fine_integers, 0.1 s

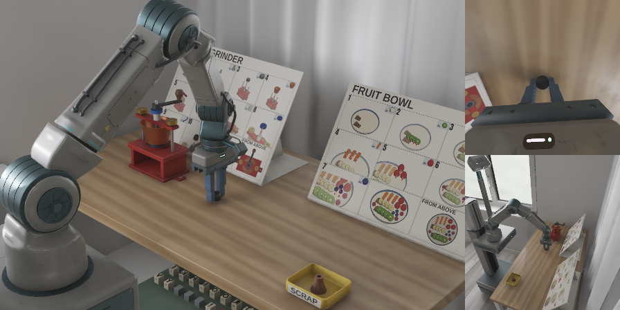R 580 93 22, 1 0 -100, -100 -4 -1, 25. Camera -546 -1069 858, 65 64 -41, 70 -71 1
58029,9321,2181,-22656,21704,-87,2475

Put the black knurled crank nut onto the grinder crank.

57963,9460,5606,-23844,20386,-87,1653
